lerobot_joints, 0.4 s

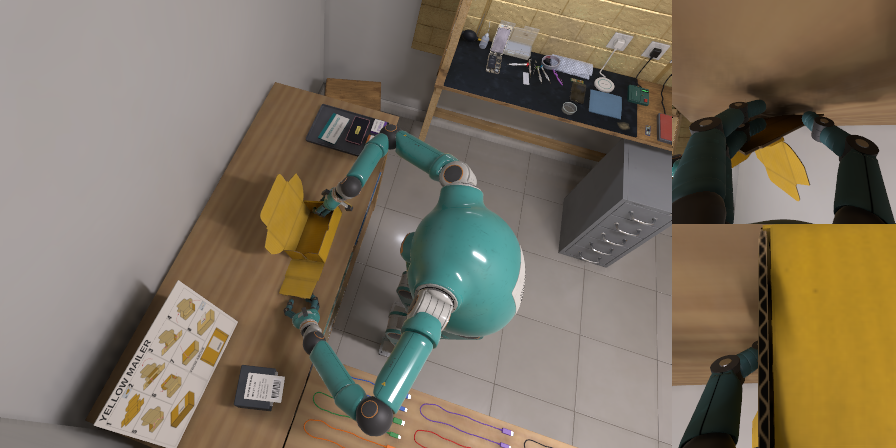R joints 84 53 -57 120 49 -93 -12, 529 -109 49, 49 1 -87, -3 100 0, 3, tips 0 -9 144, 12 10 147, -12 11 146. L joints 32 98 -34 121 126 -14 -143, 467 255 27, 48 -65 -59, 81 59 0, 40, tips 0 29 145, 12 -28 146, -12 -28 147. Torso joints 400. Base. Camera 244 689 1510, 12 -45 -88, -94 -33 4
{"right_j1.pos": 84.3, "right_j2.pos": 52.6, "right_j3.pos": -56.8, "right_j4.pos": 120.5, "right_j5.pos": 49.1, "right_j6.pos": -93.3, "right_j7.pos": -11.9, "right_grip.pos": 2, "right_thumb_x.pos": 0.0, "right_thumb_y.pos": -9.5, "right_thumb_z.pos": 144.5, "right_index_x.pos": 11.5, "right_index_y.pos": 10.3, "right_index_z.pos": 146.5, "right_middle_x.pos": -11.5, "right_middle_y.pos": 10.7, "right_middle_z.pos": 145.7, "left_j1.pos": 31.8, "left_j2.pos": 97.5, "left_j3.pos": -34.4, "left_j4.pos": 121.5, "left_j5.pos": 126.3, "left_j6.pos": -14.3, "left_j7.pos": -143.4, "left_grip.pos": 32, "left_thumb_x.pos": 0.0, "left_thumb_y.pos": 29.1, "left_thumb_z.pos": 145.1, "left_index_x.pos": 11.5, "left_index_y.pos": -27.6, "left_index_z.pos": 146.5, "left_middle_x.pos": -11.5, "left_middle_y.pos": -27.9, "left_middle_z.pos": 146.8, "t1.pos": 400.1, "forward.pos": 0.0, "left.pos": 0.0, "turn_left.pos": 0.0}

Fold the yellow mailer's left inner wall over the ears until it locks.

{"right_j1.pos": 77.8, "right_j2.pos": 53.1, "right_j3.pos": -64.6, "right_j4.pos": 130.3, "right_j5.pos": 23.4, "right_j6.pos": -92.6, "right_j7.pos": -2.5, "right_grip.pos": 0, "right_thumb_x.pos": 0.0, "right_thumb_y.pos": 19.5, "right_thumb_z.pos": 126.1, "right_index_x.pos": 11.5, "right_index_y.pos": -15.2, "right_index_z.pos": 133.0, "right_middle_x.pos": -11.5, "right_middle_y.pos": -12.1, "right_middle_z.pos": 134.4, "left_j1.pos": 41.0, "left_j2.pos": 97.1, "left_j3.pos": -40.1, "left_j4.pos": 121.5, "left_j5.pos": 118.5, "left_j6.pos": -18.0, "left_j7.pos": -133.8, "left_grip.pos": 32, "left_thumb_x.pos": 0.0, "left_thumb_y.pos": 28.5, "left_thumb_z.pos": 145.1, "left_index_x.pos": 11.5, "left_index_y.pos": -27.9, "left_index_z.pos": 146.5, "left_middle_x.pos": -11.5, "left_middle_y.pos": -28.2, "left_middle_z.pos": 146.9, "t1.pos": 404.1, "forward.pos": 0.0, "left.pos": 0.0, "turn_left.pos": 0.0}
